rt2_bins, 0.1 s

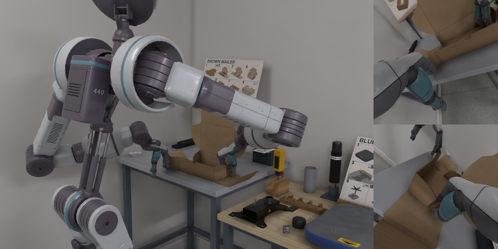R 670 15 23, 19 1 -98, -7 100 0, 0, tips 20 45 153, 27 62 153, 6 63 153. L 455 272 30, 9 3 -100, -95 -29 -9, 102, tips 22 2 154, 30 -119 155, 5 -120 154. Base. Camera -732 -1121 637, 69 70 -21, 71 -70 0

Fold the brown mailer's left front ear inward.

0 128 128 128 128 128 128 255 128 128 128 128 128 128 128 128 128 134 135 128 128 128 118 31 128 128 128 128 128 128 128 128 128 128 128 128
